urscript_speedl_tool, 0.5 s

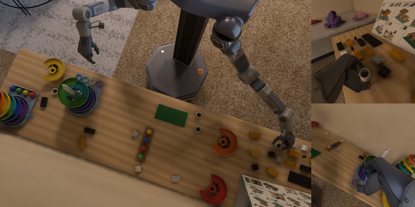R -324 1252 528, 22 96 -15, -27 -9 -96, 28, tips 15 17 124, 15 77 125, 6 44 74, -10 40 66, -22 39 59. L 737 1510 73, -26 88 -39, -86 -3 51, 33, tips 15 -14 125, 15 -80 126, 7 -44 74, -10 -40 66, -21 -39 60. Base. Camera 2250, 0 98 21, 100 0 0

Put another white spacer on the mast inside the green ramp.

speedl(in_tool([0.000, 0.000, 0.000, 0.00, 0.00, 0.00]), a=5) # right
rq_move(181) # right
set_thumb([0.000, 0.000, 0.000]) # right
set_index([0.000, 0.000, 0.000]) # right
set_middle([0.000, 0.000, 0.000]) # right
set_ring([0.000, 0.000, 0.000]) # right
set_little([0.000, 0.000, 0.000]) # right
speedl(in_tool([0.001, -0.003, -0.002, 0.00, 0.00, 0.00]), a=5) # left
rq_move(187) # left
set_thumb([0.000, -0.010, 0.000]) # left
set_index([0.000, 0.010, 0.000]) # left
set_middle([0.000, 0.000, 0.000]) # left
set_ring([0.000, 0.000, 0.000]) # left
set_little([0.000, 0.000, 0.000]) # left
set_base([0.000, 0.000, 0.000])
